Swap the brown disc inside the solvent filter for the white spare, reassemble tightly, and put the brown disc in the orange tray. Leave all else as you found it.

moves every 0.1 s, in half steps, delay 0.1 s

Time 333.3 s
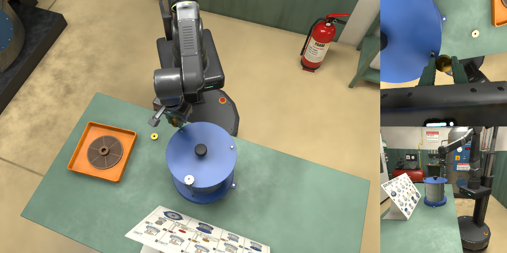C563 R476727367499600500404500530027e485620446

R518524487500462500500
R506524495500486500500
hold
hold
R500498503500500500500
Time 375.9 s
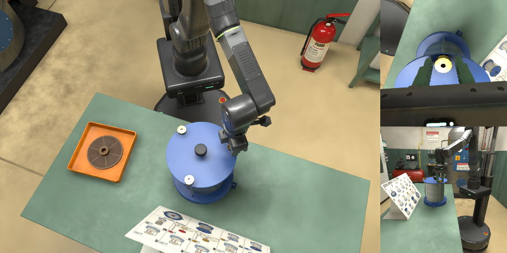C563 R519735349500600500544500410041e502627426

R500498503502382499500
R498498501502380499500
R498498501500380500500
R500500503500382500500
R500500503500382500500
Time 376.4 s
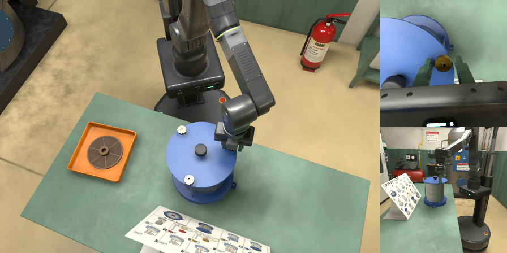C563 R519735349500600500600500501041e502628426

R498498501500382500500
R498498501500382500500
R500498503500382500500
R500498503500382500500
R500498503500380500500
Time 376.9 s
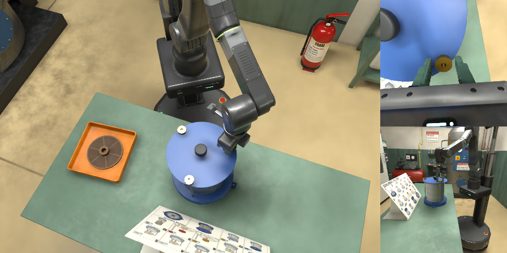C563 R519735349500600500544500590041e502628426

R498500501500380500500
R498500501500382500500
R498498501500382500500
R500498503500382500475
R500498503500382500500
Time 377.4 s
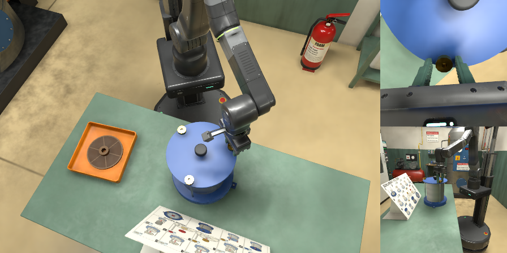C563 R519735349500600500438500579041e502628426

R498498501500390500500
R498498501500430500500
hold
hold
R501500502500500500500
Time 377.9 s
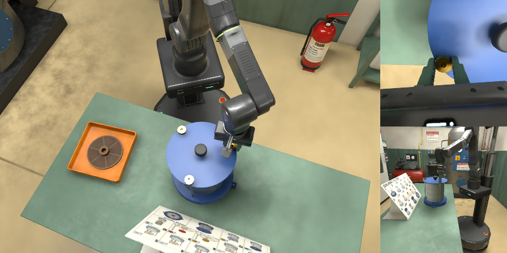C563 R519735349499600500403499526029e502627426

hold
hold
R501500502500550500500
R501500502500600500500
R501500502500618500500
R501500502500620500500
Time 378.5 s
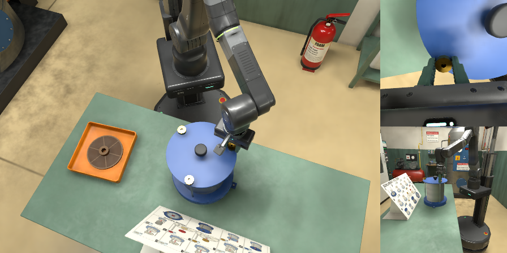C563 R519735349499600500425499566029e502628426

R501500502500620500500
R501500502500620500500
R501500502500622500500
R501500502500622500500
R501500502498620501500
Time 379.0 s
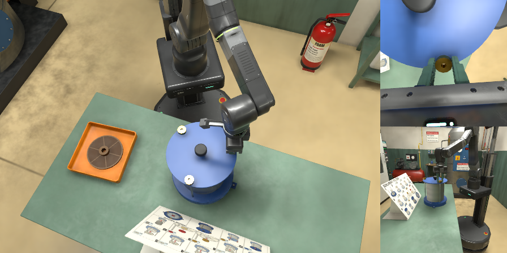C563 R519735349500600501527499596029e502628426

R501500502498620501500
R501500502500620500500
R501500502499620498500
R500500500500620500500
R500500500500620500500
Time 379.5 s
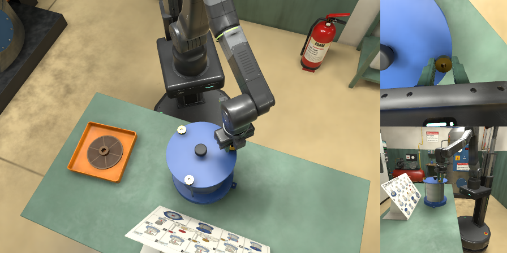C563 R519735349500600500598500518029e502628426

R500500500498620501500
R500500500498620501500
R500500500498618501500
R500500500500618500500
R500500500500620500500
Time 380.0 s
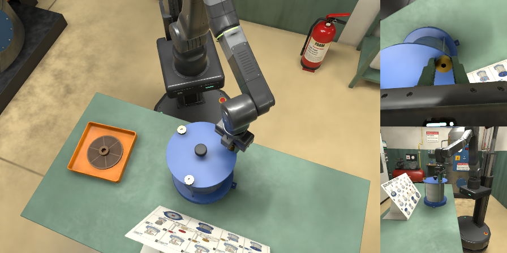C563 R519735349500600500559500419029e502628426

R500500500498620501500
R500500500498618501500
R500500500500618500500
R500500500500618500500
R498500501500610500514
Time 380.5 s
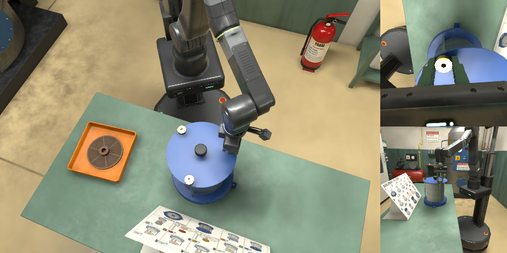C563 R519735349500600500453500412029e502628426

R498500501500570500512
hold
R501500502500504500500
R500498503500492500500
R500498503500450500500
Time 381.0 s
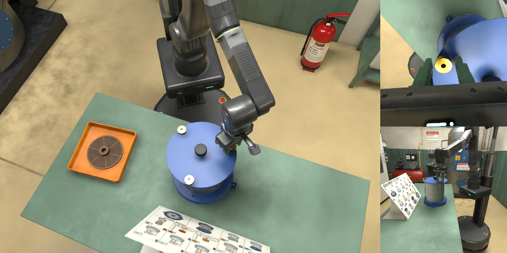C563 R519735349500600500422500438041e502628426

R498498501499406498500
R498498501499386498500
R498498501500382500500
R500498503500380500500
R500500503500380500500
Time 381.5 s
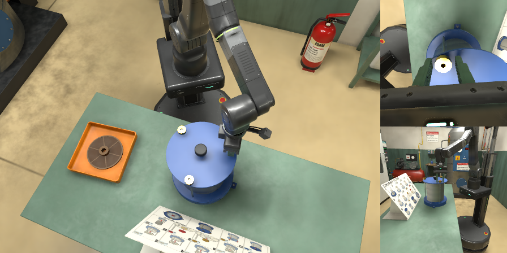C563 R519735349500600500501500400041e502628426

R500498503500382500500
R498498501500382500500
R498498501500382500500
R500500503500382500500
R500500503500382500500
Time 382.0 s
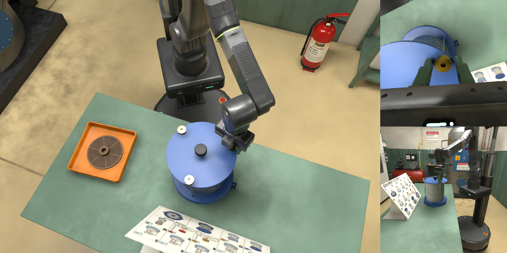C563 R519735349500600500590500457041e502628426

R498498501500382500500
R498498501500382500500
R500498503500380500500
R500498503500380500500
R498498501500382500500
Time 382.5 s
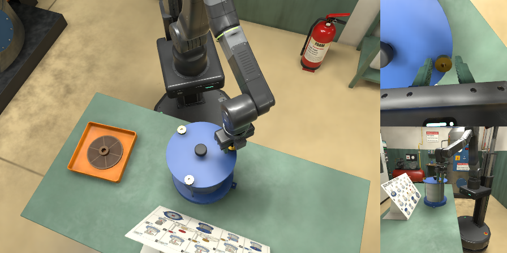C563 R519735349500600500578500563041e502627426

R498500501500382500500
R500500503500382500500
R500498503500382500500
R498498501500382500500
R498498501500382500500
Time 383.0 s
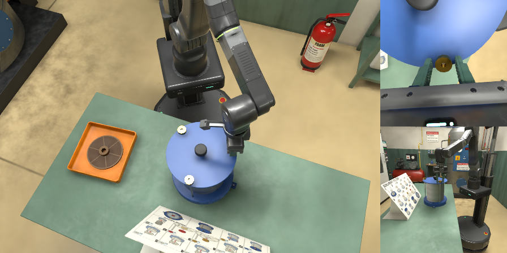C563 R519735349500600500478500598041e502628426

R500498503500382500500
R500498503500380500500
R498500501500380500475
R498500501500382500500
R498498501500390500500
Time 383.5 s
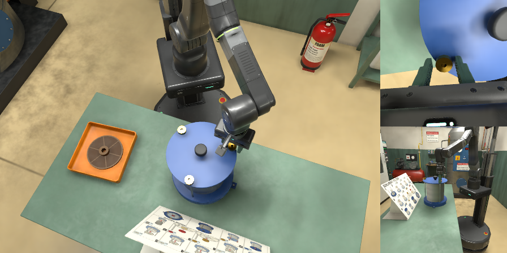C563 R519735349500600500403500523041e502628426

R500498503499430498500
hold
hold
hold
R500498503500500500500
hold
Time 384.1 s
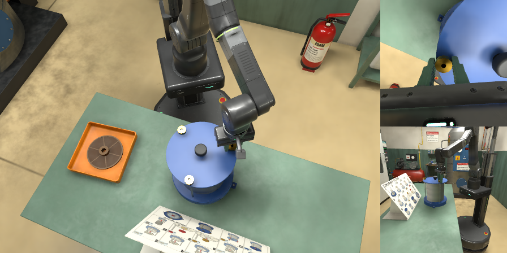C563 R519735349500600500402500481029e502628426

hold
R500498503500550500500
R500498503500600500500
R500498503500618500500
R500498503500618500500
R501498502500618500500
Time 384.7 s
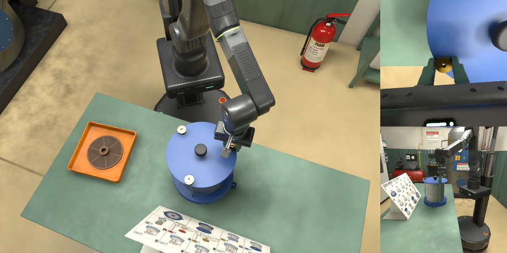C563 R519735349500600500413500549029e502628426

R501498502500618500500
R501498502500618500500
R501498502500618500500
R501498502500620500500
R501498502500620500500
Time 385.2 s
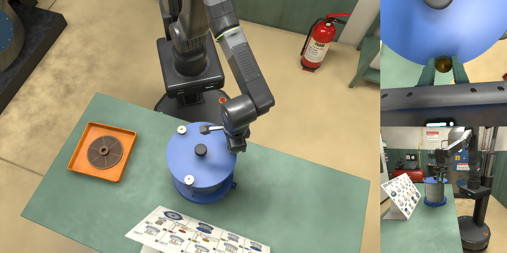C563 R519735349500600500505500600029e502628426

R501498502500618500500
R501498502500618500500
R501498502500618500500
R500498500500618500500
R500498500500620500500
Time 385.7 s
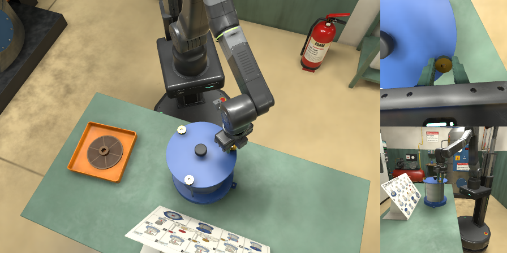C563 R519735349500600500592500539029e502628426

R500498500500620500500
R500498500500618500500
R500498500500618500500
R500498500501618502500
R500498500501618502500
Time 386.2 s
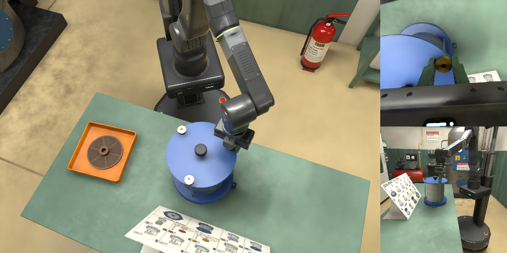C563 R519735349501600500575499434029e502628426

R500498500500620500500
R500498500500620500500
R498498501500618500500
R498498501500618500500
R498498501501618502500
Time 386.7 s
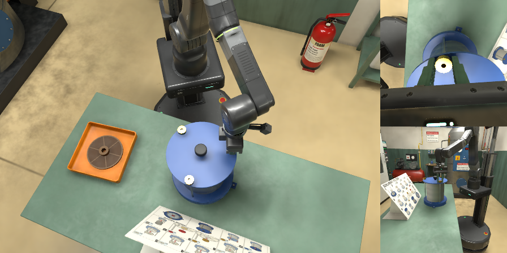C563 R519735349500600500474500403029e502628426

R498498501501610502514
R498498501500570500512
hold
R500500503500504500500
R500500503500492500500
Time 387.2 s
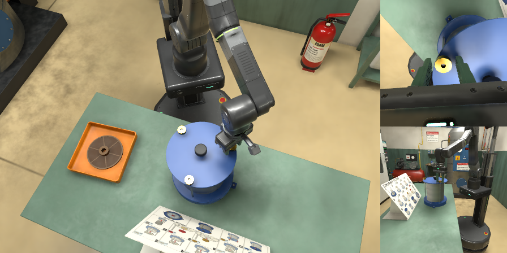C563 R519735349500600500421500438041e502628426

R500498503500450500500
R500498503500406500500
R500498503500386500500
R498500501500382500500
R498498501500380500500
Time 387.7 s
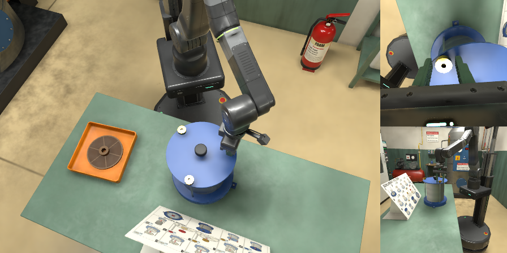C563 R519735349500600500479500402041e502628426

R498498501500380500500
R500498503500382500500
R500500503500382500500
R500498503500382500500
R498498501502382499500
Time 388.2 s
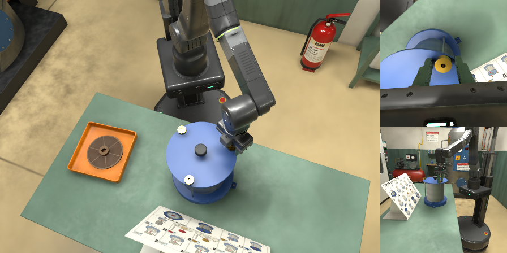C563 R519736349500600500579500438041e502628426

R498498501502382499500
R498500501500382500500
R500500503500380500500
R500498503500380500500
R498498501500382500500
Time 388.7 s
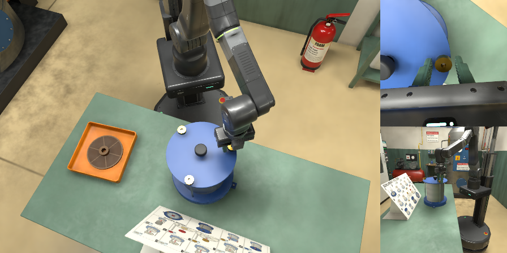C563 R519736349500600500590500544041e502628426

R498498501500382500500
R500498503500382500500
R500498503500382500500
R500498503500382500500
R498500501500382500500
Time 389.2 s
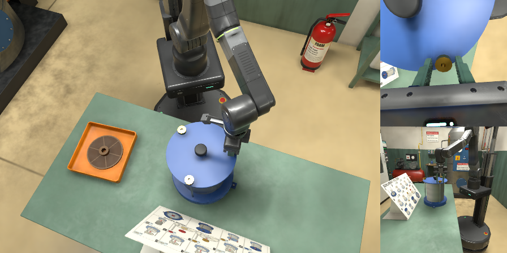C563 R519735349500600500501500600041e502628426

R498500501500380500500
R498498501500380500500
R500498503500382500500
R500498503500382500475
R498498501502382499500
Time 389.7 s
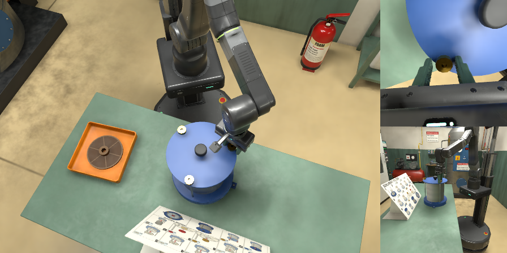C563 R519736349499600500410499544041e502628426

R498498501502390499500
R498500501499432498500
R500500503499476498500
R500500503500496500500
hold
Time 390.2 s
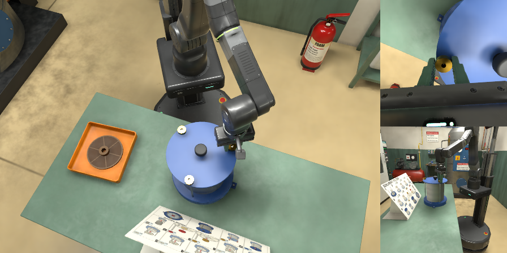C563 R519735349500600500402500482029e502628426

hold
hold
R500500503500550500500
R500500503500600500500
R500500503500618500500
R501500502500618500500
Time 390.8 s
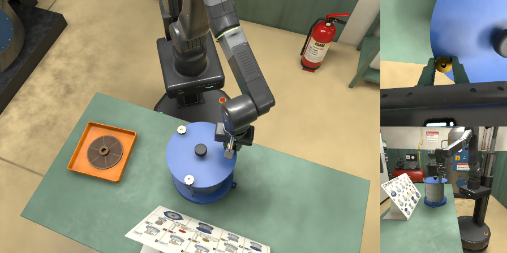C563 R519735349500600500408500539029e502628426

R501500502500618500500
R501500502500618500500
R501500502500618500500
R501500502500618500500
R501500502500618500500
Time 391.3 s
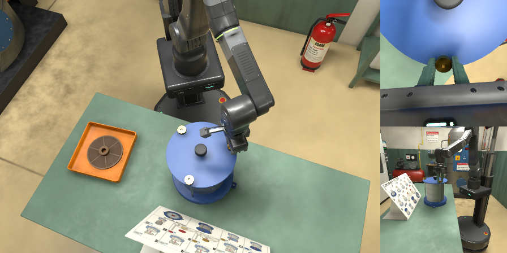C563 R519735349500600500494500600029e502628426

R501500502500620500500
R501500502500620500500
R501500502500618500500
R501500502500618500500
R500500500501618502500
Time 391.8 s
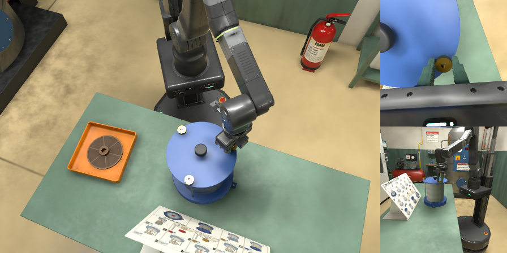C563 R519736349501600500587500549029e502628426

R500500500501618502500
R500500500500620500500
R500500500498620501500
R500500500498618501500
R500500500498618501500
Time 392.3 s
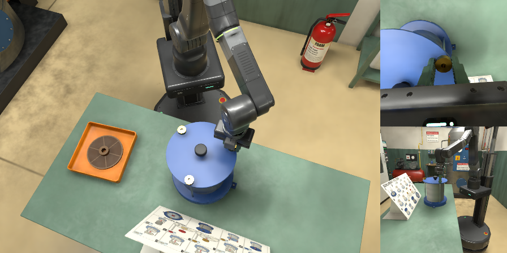C563 R519736349500600500582500443029e502628426

R500500500500618500500
R500500500500618500500
R500500500500620500500
R500500500500620500500
R498500501500618500500
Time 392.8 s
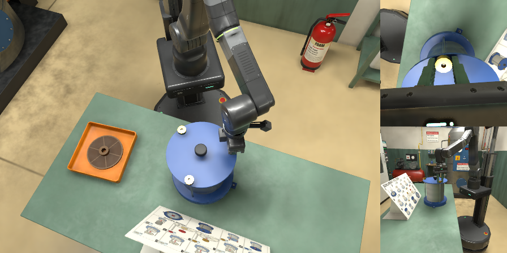C563 R519736349500600500485500401029e502628426

R498500501500618500500
R498500501500610500514
R498500501500570500512
hold
R500500503500504500500
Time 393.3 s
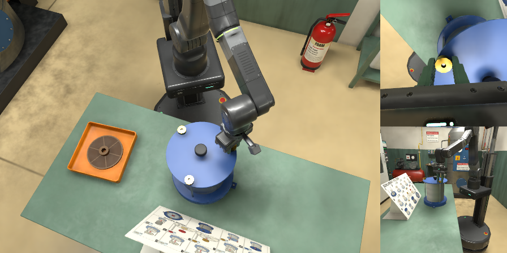C563 R519736349500600500421500438030e502628426

hold
hold
R498498501500492500500
R498498501500450500500
R498498501500406500500
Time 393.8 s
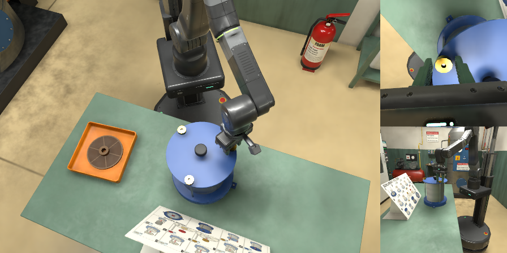C563 R519736349500600500432500427041e502628426

R500498503500386500500
R500498503500382500500
R500498503500380500500
R498500501500380500500
R498500501500382500500
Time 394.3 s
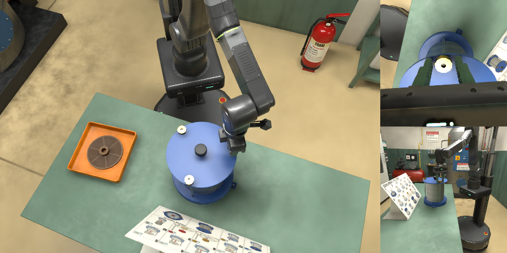C563 R519736349500600500534500406041e502628426

R498498501500382500500
R500498503500382500500
R500498503500382500500
R500498503502382499500
R498498501502382499500
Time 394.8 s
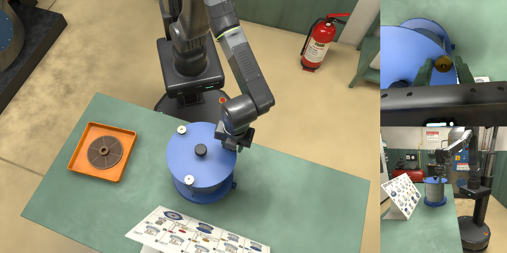C563 R519736349500600500599500489041e502628426

R498500501500382500500
R500500503500380500500
R500498503500380500500
R500498500500382500500
R498498501500382500500
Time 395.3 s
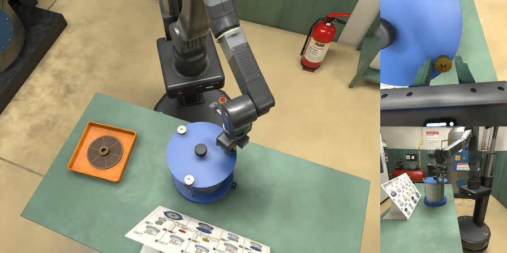C563 R519736349500600500553500585041e502628425

R500500503500382500500
R500498503499382498500
R498498501499382498500
R498498501500382500500
R500500503500380500500
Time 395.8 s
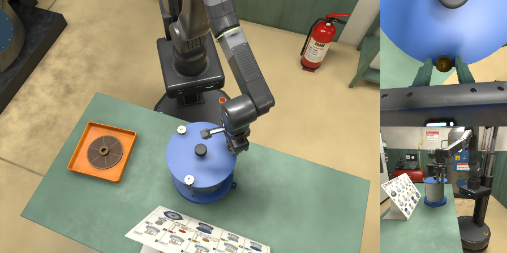C563 R519736349500600500448500585041e502628425

R500500503500380500500
R498498501500382500475
R498498501500382500500
R498498501499390498500
R500498503499432498500
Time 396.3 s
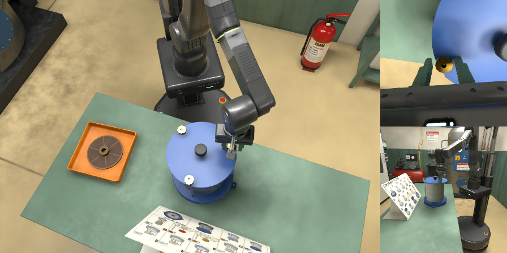C563 R519736349500600500400500492032e502628425

R500498503500476500500
hold
R500498503500500500500
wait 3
R500498503500548500500
R500498503500596500500
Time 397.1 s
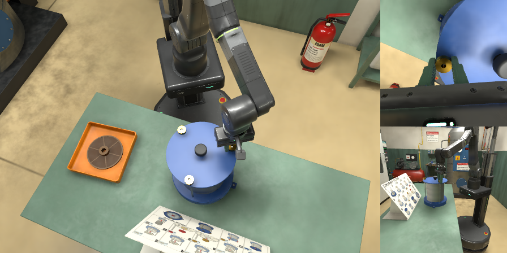C563 R519736349500600500401500486027e502628426

R500498503500614500500
R500498503500616500500
R501498502500616500500
R501498502500616500500
R501498502500616500500
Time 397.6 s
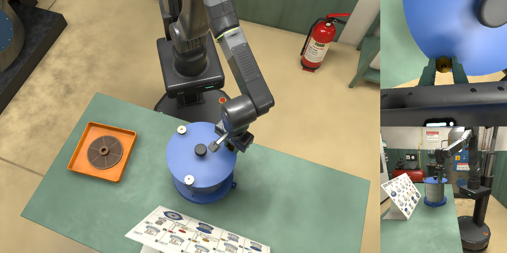C563 R519736349500600500440500580027e502628425

R501498502500616500500
R501498502500616500500
R501498502500616500500
R501498502500616500500
R501498502500616500500
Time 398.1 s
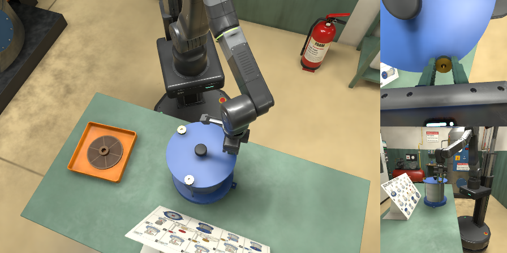C563 R519736349500600500543500590027e502628426

R503498500500616500500
R502500499500616500500
R500500500500618500500
R500500500500618500500
R500500500500620500500
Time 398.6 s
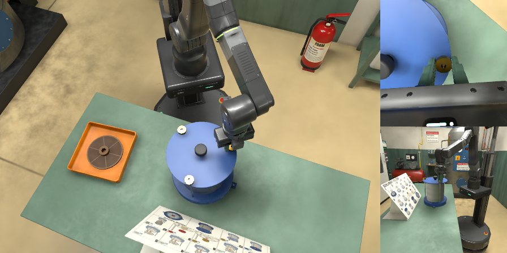C563 R519736349500600500600500505027e502628426

R500500500500620500500
R501500502500622500500
R501500502500614500500
R501498502500570500500
R500498500500526500500
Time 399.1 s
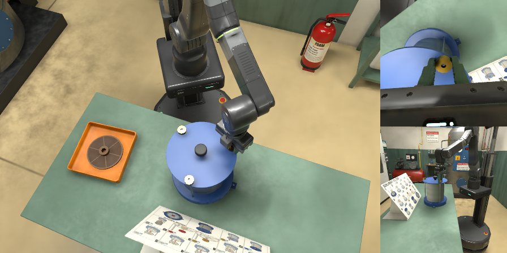C563 R519736349500600500556500417028e502628425

hold
hold
R500498500499502498519
hold
hold
